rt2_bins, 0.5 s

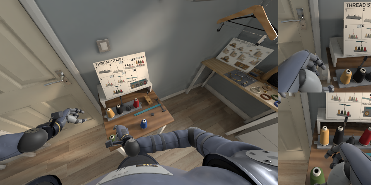R 308 135 131, 0 56 -83, 100 0 0, 47, tips 15 4 124, 15 89 125, 6 44 74, -10 40 66, -22 39 59. L 391 285 271, 28 -50 -82, -87 -50 1, 27, tips 15 -18 124, 15 -76 125, 6 -43 74, -10 -40 66, -21 -40 59. Base. Camera 126 -8 766, 63 -7 -77, -10 -99 0

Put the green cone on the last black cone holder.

0 128 136 117 128 128 128 152 129 132 128 128 124 128 128 128 128 128 128 128 128 128 128 128 128 128 128 128 128 184 128 128 128 128 128 128 128 128 128 128 128 128 128 128 128 128 128 128
